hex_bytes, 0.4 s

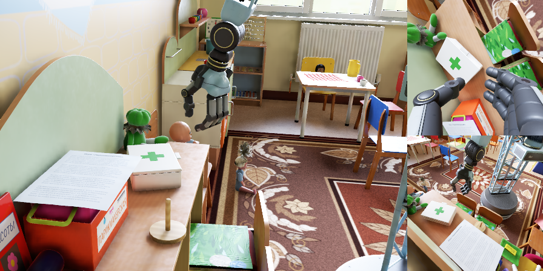R -4 376 1200, -27 94 23, 74 35 -58, 43, tips 0 -34 175, 30 32 178, 0 32 178, -30 32 178. Camera 628, 1 34 94, 100 -4 0

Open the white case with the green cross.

92A6F49F4BB672E294B31800800800800800800800800800800800800
